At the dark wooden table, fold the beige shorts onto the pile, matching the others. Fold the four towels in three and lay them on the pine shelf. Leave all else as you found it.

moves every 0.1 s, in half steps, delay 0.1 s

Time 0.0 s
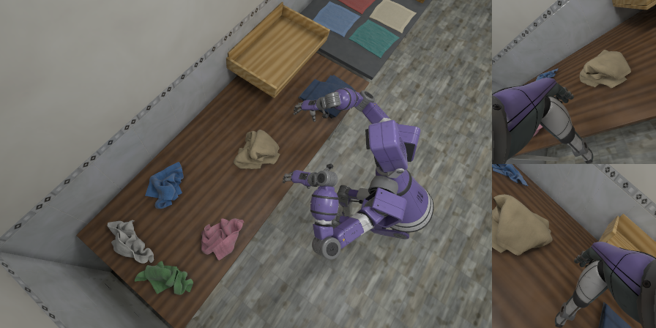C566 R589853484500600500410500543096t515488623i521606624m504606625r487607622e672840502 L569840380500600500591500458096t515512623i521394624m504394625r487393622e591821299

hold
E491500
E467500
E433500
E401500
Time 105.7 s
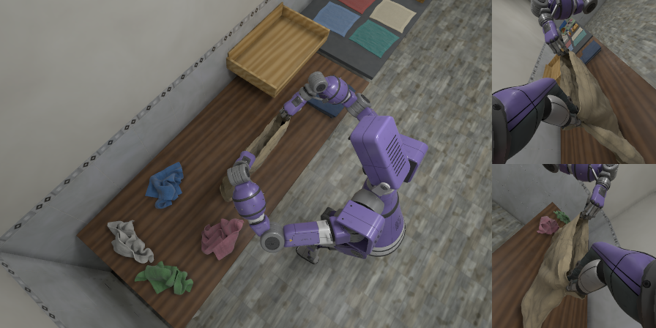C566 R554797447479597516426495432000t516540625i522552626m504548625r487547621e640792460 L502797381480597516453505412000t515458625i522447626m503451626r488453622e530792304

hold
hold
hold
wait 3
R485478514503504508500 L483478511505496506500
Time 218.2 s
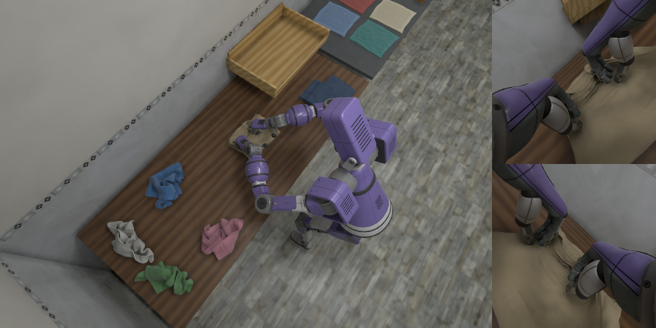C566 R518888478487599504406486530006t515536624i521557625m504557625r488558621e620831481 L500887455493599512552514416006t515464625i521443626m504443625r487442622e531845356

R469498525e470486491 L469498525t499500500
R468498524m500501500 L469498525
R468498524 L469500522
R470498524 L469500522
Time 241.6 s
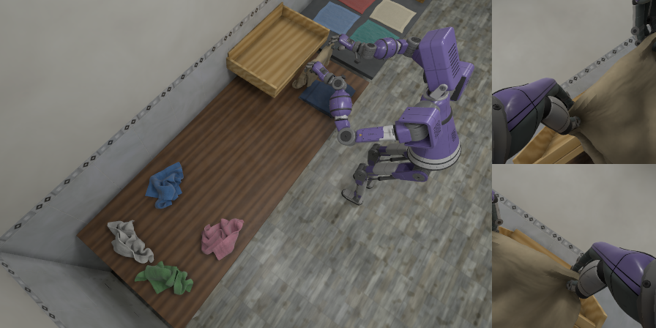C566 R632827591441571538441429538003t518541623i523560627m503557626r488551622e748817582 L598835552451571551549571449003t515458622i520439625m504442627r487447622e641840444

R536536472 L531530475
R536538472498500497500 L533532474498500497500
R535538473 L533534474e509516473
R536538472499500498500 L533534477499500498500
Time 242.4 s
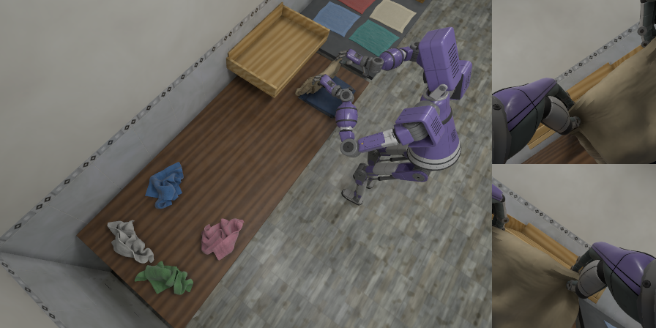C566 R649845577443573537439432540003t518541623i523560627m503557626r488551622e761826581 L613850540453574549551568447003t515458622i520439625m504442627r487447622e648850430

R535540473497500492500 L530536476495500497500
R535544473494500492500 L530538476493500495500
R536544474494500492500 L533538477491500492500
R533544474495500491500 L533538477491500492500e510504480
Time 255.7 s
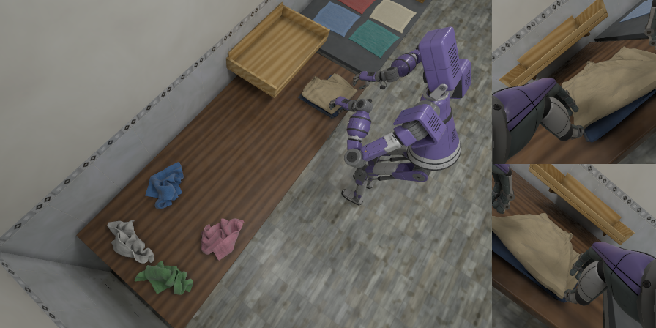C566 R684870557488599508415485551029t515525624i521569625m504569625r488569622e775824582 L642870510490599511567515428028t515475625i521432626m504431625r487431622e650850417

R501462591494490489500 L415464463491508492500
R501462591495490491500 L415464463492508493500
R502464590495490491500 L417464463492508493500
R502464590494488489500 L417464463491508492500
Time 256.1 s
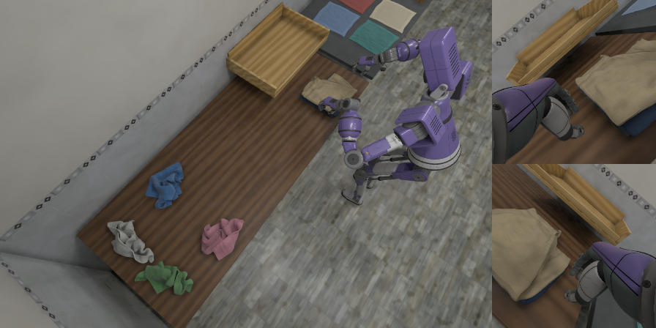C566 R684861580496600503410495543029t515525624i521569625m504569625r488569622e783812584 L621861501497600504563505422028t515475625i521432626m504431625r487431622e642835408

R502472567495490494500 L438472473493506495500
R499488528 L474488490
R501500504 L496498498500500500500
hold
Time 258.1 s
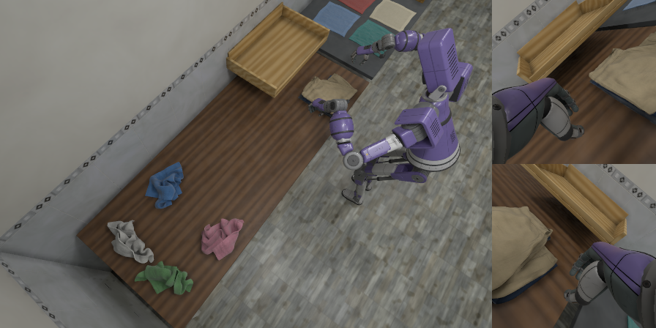C566 R682857589499600500408499539029t515525624i521569625m504569625r488569622e781810581 L609857494500600500560500420028t515475625i521432626m504431625r487431622e638831404

B501512500
B501513500
B501514500
B501516500
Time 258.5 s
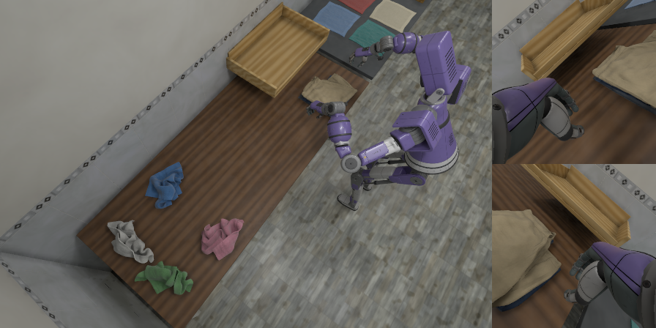C566 R679857585499600500408499539029t515525624i521569625m504569625r488569622e777810577 L605857490500600500560500420028t515475625i521432626m504431625r487431622e635831400

B502518500
B502519500
B502520500
B501521500
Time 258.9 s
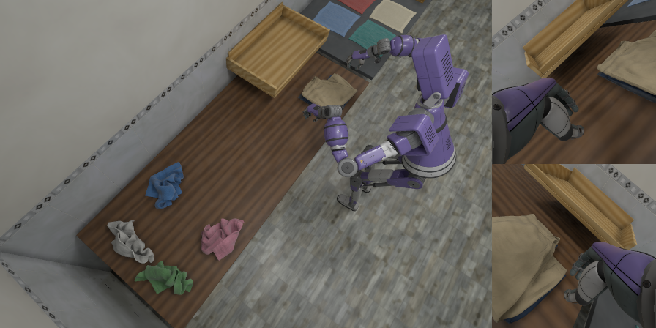C566 R673857578499600500408499539029t515525624i521569625m504569625r488569622e770810570 L599857483500600500560500420028t515475625i521432626m504431625r487431622e628831393

B501522500
B502523500
B502524500
B502526500
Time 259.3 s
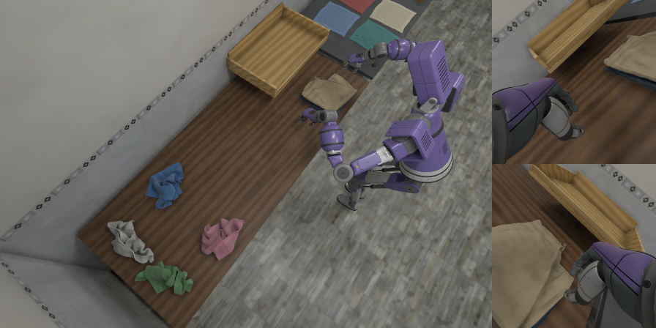C566 R667857572499600500408499539029t515525624i521569625m504569625r488569622e765810565 L594857477500600500560500420028t515475625i521432626m504431625r487431622e623831387

B502527500
B502527500
B502528501
B502530501
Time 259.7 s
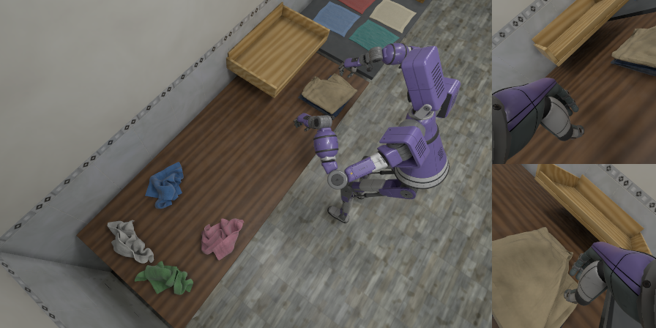C566 R659857563499600500408499539029t515525624i521569625m504569625r488569622e757810556 L586857468500600500560500420028t515475625i521432626m504431625r487431622e615831379

B502530500
B503531500
B503532500
B502533500
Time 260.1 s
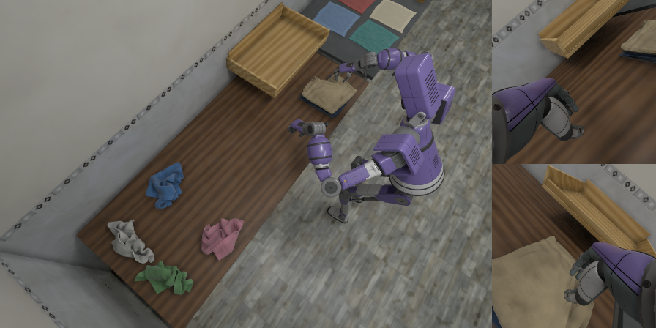C566 R650857553499600500408499539029t515525624i521569625m504569625r488569622e748810546 L577857458500600500560500420028t515475625i521432626m504431625r487431622e606831369

B502534500
B503535500
B503535500
B503535500
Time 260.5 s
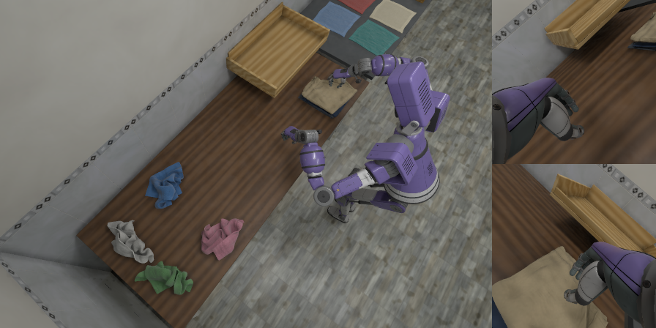C566 R638857540499600500408499539029t515525624i521569625m504569625r488569622e735810532 L565857446500600500560500420028t515475625i521432626m504431625r487431622e593831355

B503537500
B503537500
B502538500
B502539500
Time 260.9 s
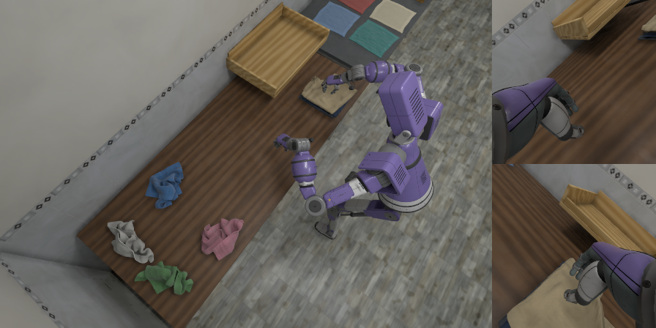C566 R629857530499600500408499539029t515525624i521569625m504569625r488569622e727810523 L555857435500600500560500420028t515475625i521432626m504431625r487431622e585831346

B503539500
B503538500
B503539500
B503539500
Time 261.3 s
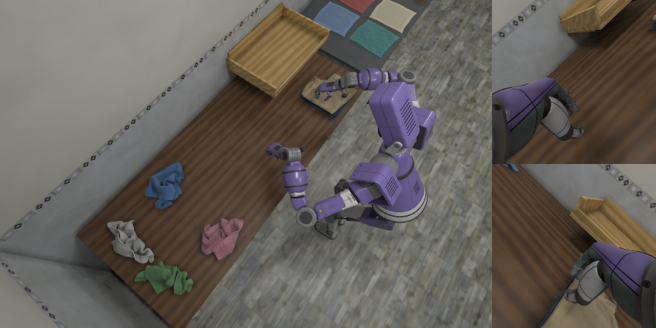C566 R616857516499600500408499539029t515525624i521569625m504569625r488569622e712810507 L542857421500600500560500420028t515475625i521432626m504431625r487431622e570831330

B503540501
B503541501
B503540500
B503540500
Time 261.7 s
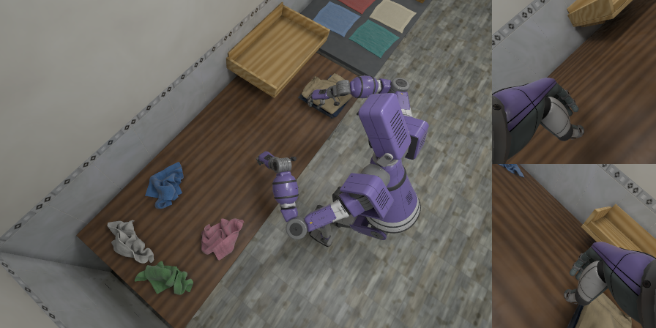C566 R603857502499600500408499538029t515525624i521569625m504569625r488569622e700810494 L530857407500600500560500420028t515475625i521432626m504431625r487431622e558831316

B503541500
B503541500
B503540500
B503541500
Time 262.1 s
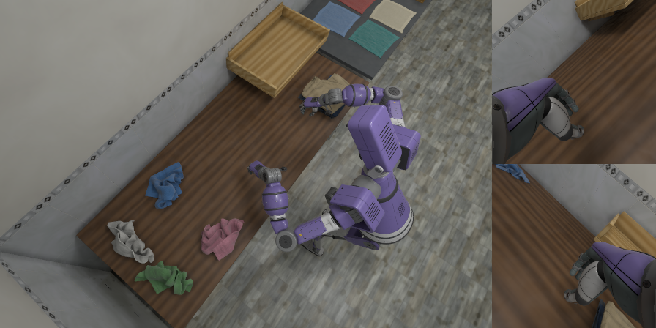C566 R593857491499600500408499538029t515525624i521569625m504569625r488569622e691810484 L519857396500600500560500420028t515475625i521432626m504431625r487431622e549831306

B503541500
B503540500
B504540500
B504540500
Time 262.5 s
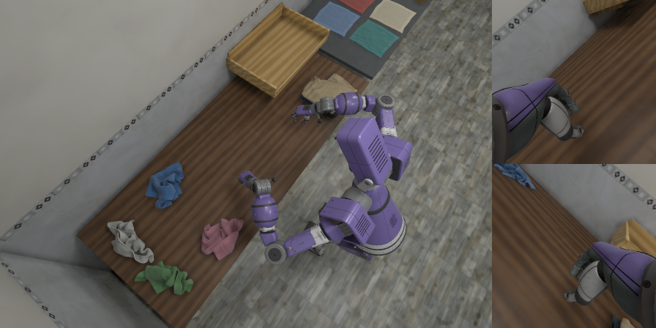C566 R581857477499600500408499538029t515525624i521569625m504569625r488569622e679810471 L507857382500600500560500420028t515475625i521432626m504431625r487431622e537831293

B503540500
B502540500
B503539500
B503539501
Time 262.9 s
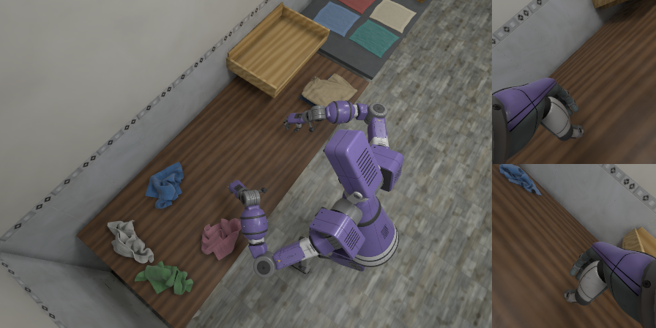C566 R567857463499600500408499538029t515525624i521569625m504569625r488569622e664810454 L494857368500600500560500420028t515475625i521432626m504431625r487431622e522831277

B503538501
B503538500
B503537500
B503537500
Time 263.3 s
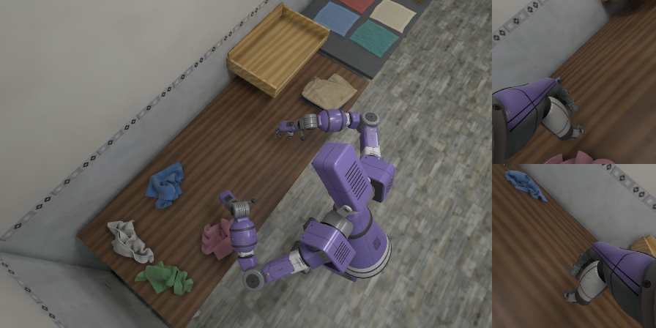C566 R555857450499600500408499538029t515525624i521569625m504569625r488569622e652810442 L482857355500600500560500420028t515475625i521432626m504431625r487431622e511831264

B502536500
B502535500
B503534500
B503534500
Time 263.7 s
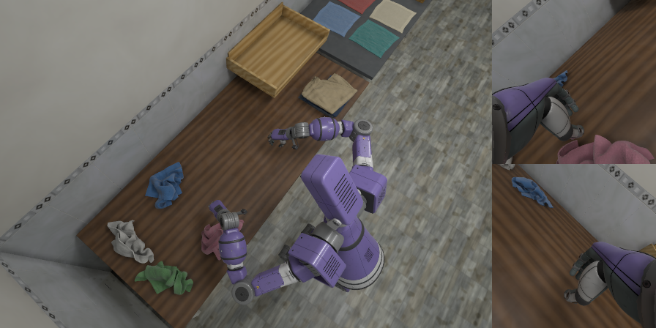C566 R546857440499600500408499538029t515525624i521569625m504569625r488569622e644810433 L473857345500600500561500420028t515475625i521432626m504431625r487431622e503831255

B503533500
B502533500
B502532500
B502530500
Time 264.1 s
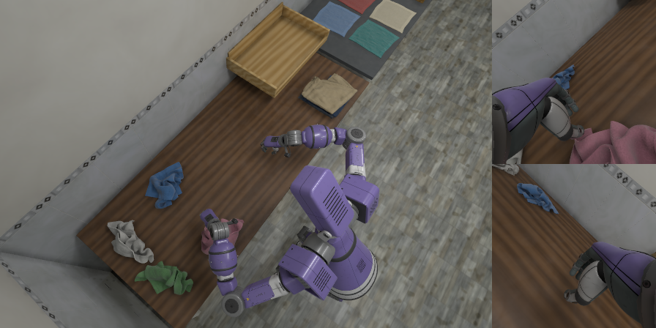C566 R536857429499600500408499538029t515525624i521569625m504569625r488569622e634810422 L463857334500600500561500420028t515475625i521432626m504431625r487431622e493831244

B502529500
B502529500
B502527500
B502527500
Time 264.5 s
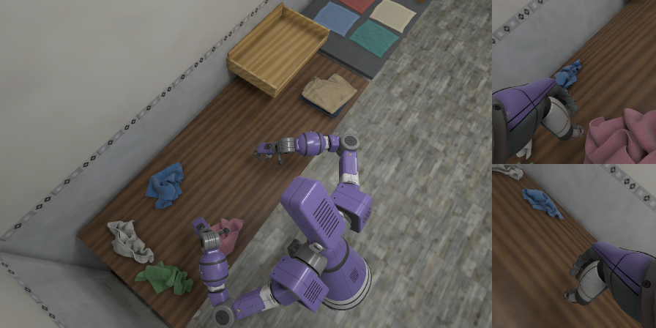C566 R527857419499600500408499538029t515525624i521569625m504569625r488569622e625810412 L454857324500600500561500420028t515475625i521432626m504431625r487431622e484831235

B502526500
B502525500
B502523500
B502522500
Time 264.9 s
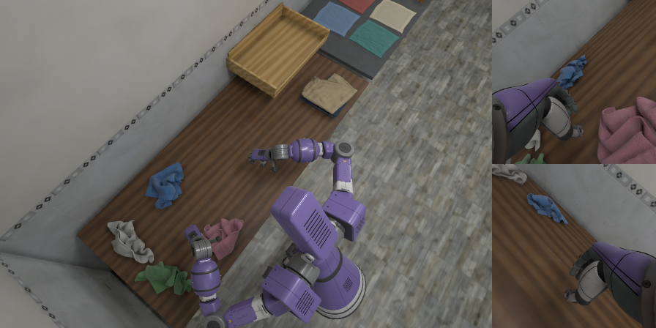C566 R519857410499600500408499538029t515525624i521569625m504569625r488569622e618810404 L446857315500600500561500420028t515475625i521432626m504431625r487431622e476831226

B502521501
B502520501
B501519500
B501518500
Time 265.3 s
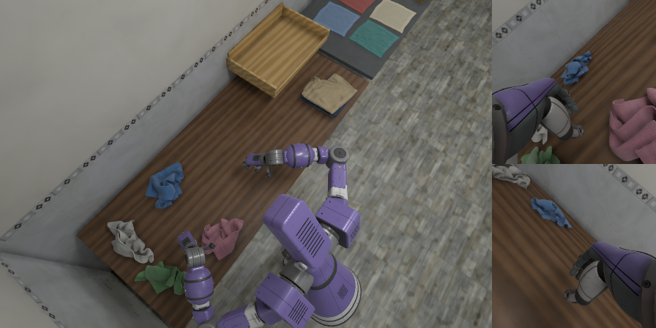C566 R513857403499600500408499538029t515525624i521569625m504569625r488569622e611810397 L440857308500600500561500421028t515475625i521432626m504431625r487431622e470831219

B501516500
B501515500
B501513500
B501512500
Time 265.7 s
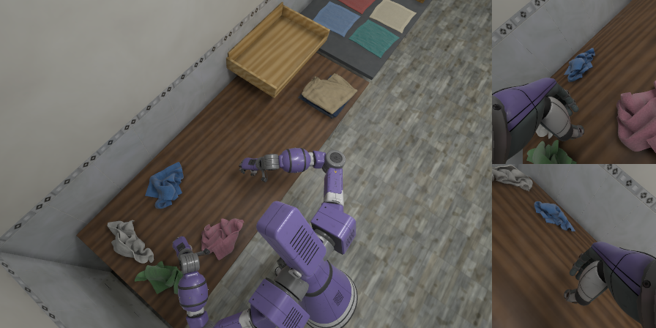C566 R507857397499600500408499538029t515525624i521569625m504569625r488569622e605810390 L434857302500600500561500420028t515475625i521432626m504431625r487431622e464831212

B501511500
B501510500
B501508500
B500507500
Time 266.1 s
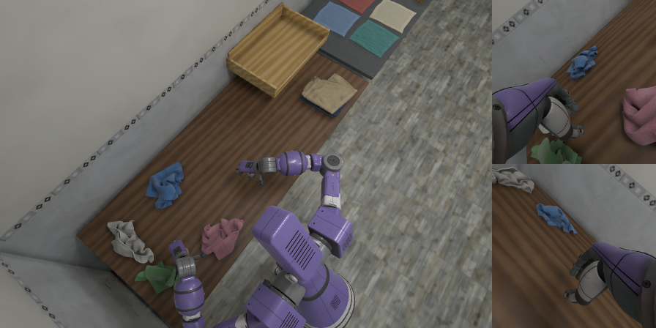C566 R504857394499600500408499538029t515525624i521569625m504569625r488569622e603810388 L431857299500600500561500420028t515475625i521432626m504431625r487431622e461831210

B500506500
B500505500
hold
B501501500
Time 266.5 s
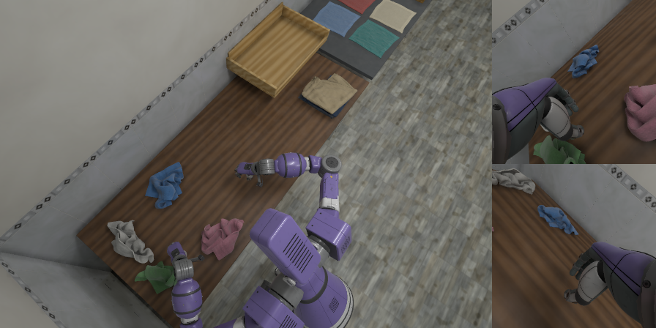C566 R503857392499600500408499538029t515525624i521569625m504569625r488569622e601810386 L430857297500600500561500420028t515475625i521432626m504431625r487431622e460831207

hold
hold
hold
hold
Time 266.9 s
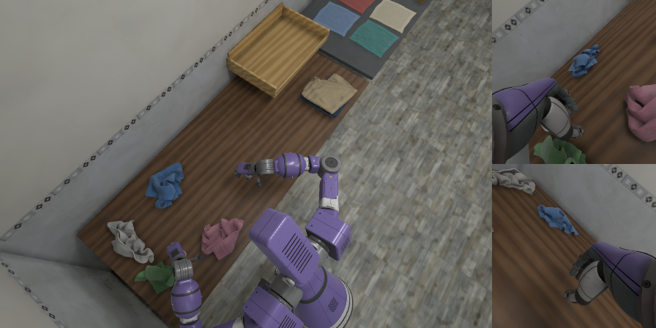C566 R502857392499600500408499538029t515525624i521569625m504569625r488569622e600810386 L429857297500600500561500420028t515475625i521432626m504431625r487431622e459831208

hold
hold
R499506473500484500500t500494500i500505500m500506500r500506500 L517504499500512500500t500504500i500496500m500496500r500495500
R499514443500470500500 L536508500500524500500t500506500i500494500m500494500r500494500
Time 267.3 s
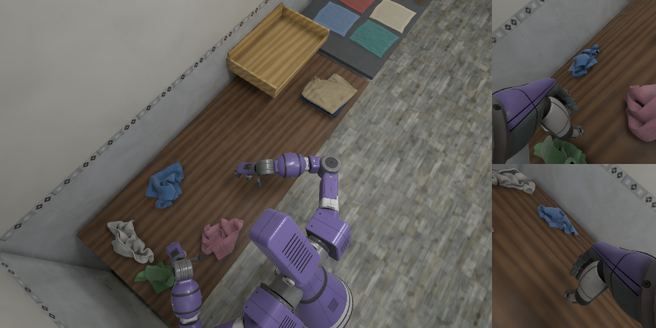C566 R502857392499600500407499537029t515525624i521569625m504569625r488569622e601810386 L430857297500600500560500420028t515475625i521432626m504431625r487431622e459831208

R500516432500464500500 L543508500500528500500
R498514433500464500500 L543508500500528500500
R498516433499464498500 L541510501500528500500
R497516434500464500500 L540510499500528500500
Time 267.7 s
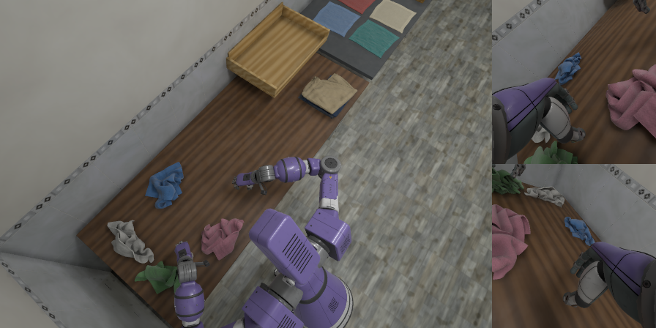C566 R502860377500600500401500510040t515519624i521574625m504575625r488575622e601811385 L439859297500600500541500409040t515481625i521426626m504426626r487425622e461831204

R498516436500464500500 L542510498499526498500
R498516436499464498500 L543508500500526497500
R497516434499464498500 L541508501502528499500
R499514440500468500500 L536508500500526500500
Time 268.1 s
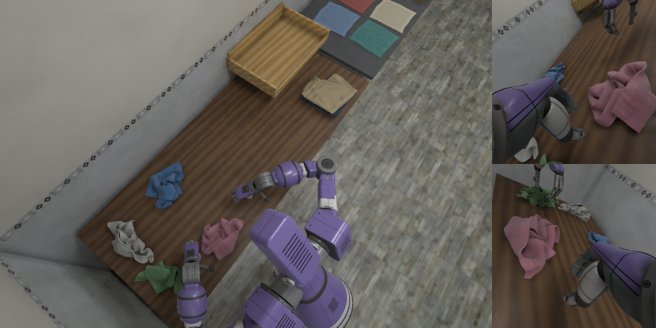C566 R501864360500600500402500479040t515519624i521574625m504575625r488575622e597814386 L450861297500600500519500402040t515481625i521426626m504425626r487425622e462831201

R501508462500480500500 L523504500500516500500
hold
L500500500
hold
hold
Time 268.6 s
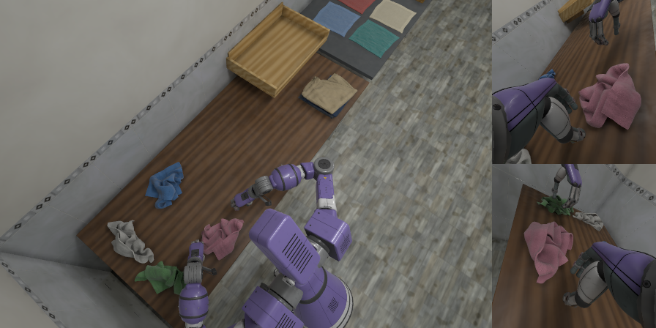C566 R501865355500600500404500470040t515519624i521574625m504575625r488575622e595815386 L452861297500600500512500401040t515481625i521426626m504425626r487425622e462831201

hold
R498500501
R498498501
L499498498
hold
L500500500
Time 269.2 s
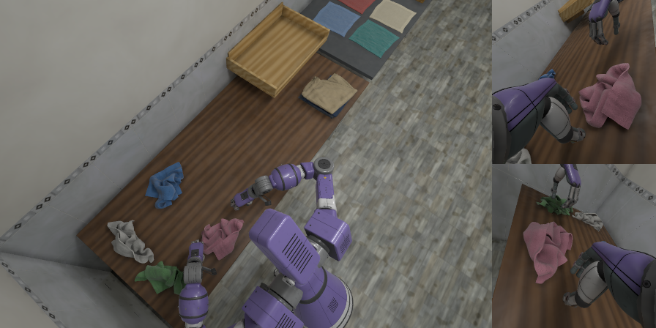C566 R501865356500600500404500471040t515519624i521574625m504575625r488575622e595815386 L452861297500600500512500401040t515481625i521426626m504425626r487425622e462831201

hold
L505506504497492500500t500494500i500506500m500505500r500505500
L514514512493478498500
L521518517492470496500t500498500i500502500m500502500r500505500
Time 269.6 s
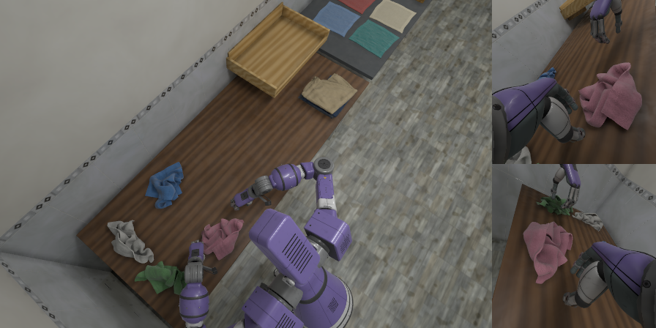C566 R501865356500600500404500471040t515519624i521574625m504575625r488575622e595815386 L454863298501600498520498402032t515477625i521430626m504429626r487429622e462833203

L522520518492468496500t500493499i500503499m500502499
L522520518492466496500t500499500i500501500m500502500
L522520518492466496500
L522520518492466496500
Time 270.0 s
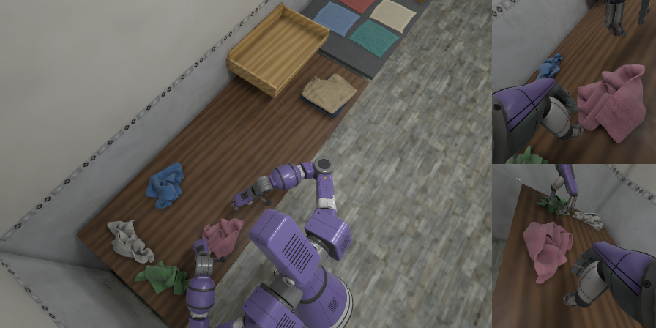C566 R501865356500600500404500471040t515519624i521574625m504575625r488575622e595815386 L458867301505600493541492409027t515474624i521432625m504431625r487431622e462837209

L522520518492466496500
L524520517492466496500
L522518518492468496500
L518522514493476498500
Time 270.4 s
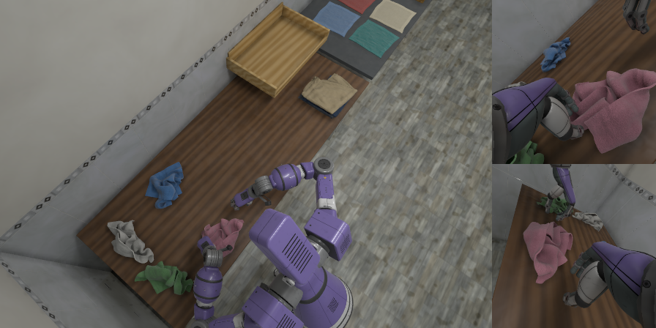C566 R501865356500600500404500471040t515519624i521574625m504575625r488575622e595815386 L463871305510599489563485423028t515475625i521432626m504432625r487431622e463844219

L511530504
L506534498
L505532496500500500500
L505534496
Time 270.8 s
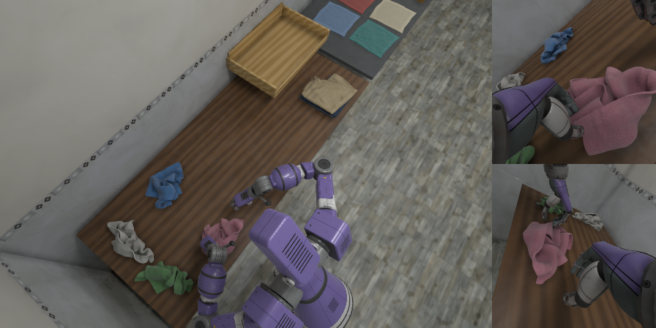C566 R501865356500600500404500471040t515519624i521574625m504575625r488575622e595815386 L466877306512598488568483429028t515475625i521432626m504432625r487431622e466848223

L504534499
L503526498
L502510499
hold
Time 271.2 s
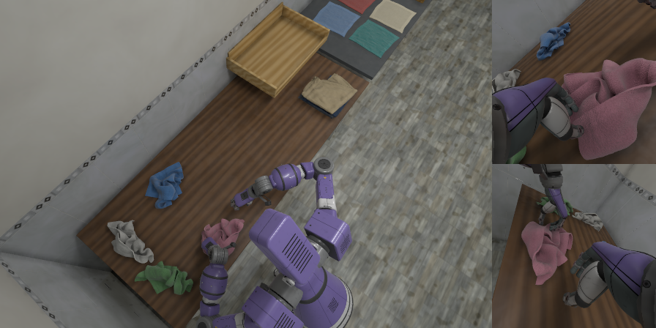C566 R501865356500600500404500471040t515519624i521574625m504575625r488575622e595815386 L466883305512598488568483429028t515475625i521432626m504432625r487431622e468850221

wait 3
Lt500497500i500504500m500503500r500503500
Lt500494500i500506500m500505500r500505500
Li500506500m500505500r500505500
Lt500495500i500506500m500506500r500506500
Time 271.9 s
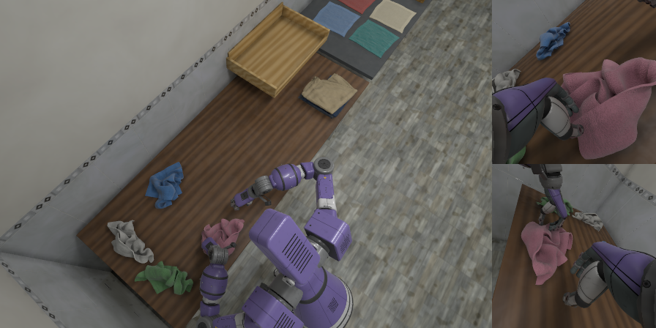C566 R501865356500600500404500471040t515519624i521574625m504575625r488575622e595815386 L466883305512598488568483429020t515471625i521436626m504435626r487435622e468850221

Lt500495500i500506500m500505500r500505500
Lt500495500i500507500m500506500r500506500
Lt500495500i500507500m500506500r500506500
Lt500494500i500507500m500506500r500506500
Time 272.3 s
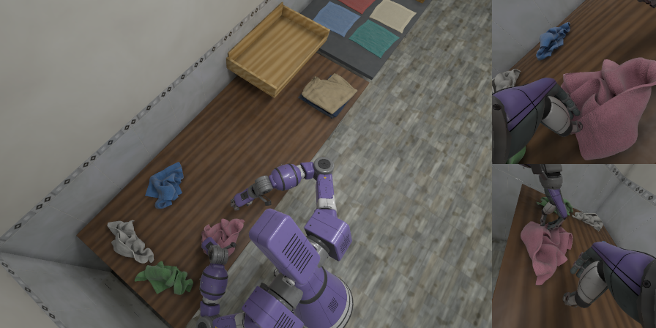C566 R501865356500600500404500471040t515519624i521574625m504575625r488575622e595815386 L466883305512598488568483429008t515466625i521443626m504442626r487441622e468850221

Lt500494500i500507499m500506500r500506500
Lt500494500i500508498m500506500r500506500
Lt500493499m500506499r500506500
Lt500493499m500505499r500505499
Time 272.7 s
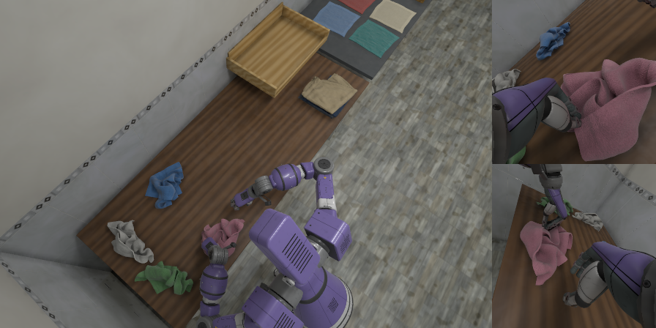C566 R501865356500600500404500471040t515519624i521574625m504575625r488575622e595815386 L466883305512598488568483429000t515460625i521450626m504448626r487448622e468850221

Lt500493499
Lt502487495i499508497m500503498
Lt503475489i498515494m501507496r500501500
Lt505467483i497519491m501509495
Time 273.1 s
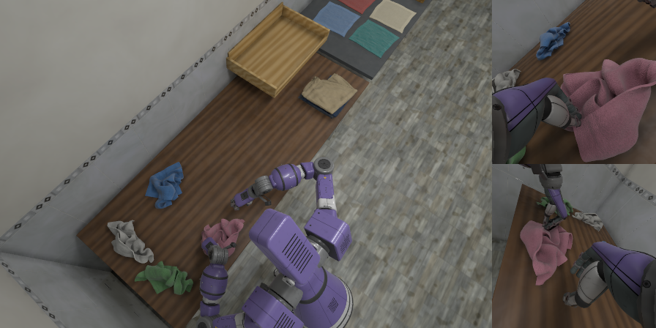C566 R501865356500600500404500471040t515519624i521574625m504575625r488575622e595815386 L466883305512598488568483429000t514458625i521451625m504451625r487453621e468850221

Lt505469484
hold
hold
L499492498501500502500t505476488i497514493m501507496r500497501
L498484497502500503500t503496497i499501499m500492501r500492500
